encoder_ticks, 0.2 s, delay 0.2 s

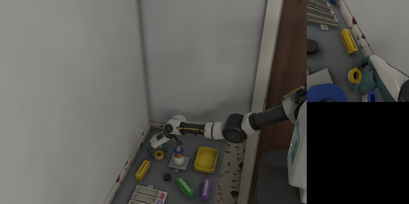R joints 42 11 37 30 -47 -50, 624 -315 819, 7 -13 -99, 88 47 0, 44, tips 15 16 124, 24 75 125, 6 75 125, -10 43 56, -22 42 51. Torso joints 453. Base. Camera 232 737 1932, 29 -77 -57, -95 -31 -7
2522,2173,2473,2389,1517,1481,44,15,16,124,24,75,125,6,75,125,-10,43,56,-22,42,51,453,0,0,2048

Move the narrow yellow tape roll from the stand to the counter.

2515,2174,2484,2387,1513,1486,31,15,17,124,23,75,125,6,74,125,-10,44,56,-22,42,51,453,0,0,2048
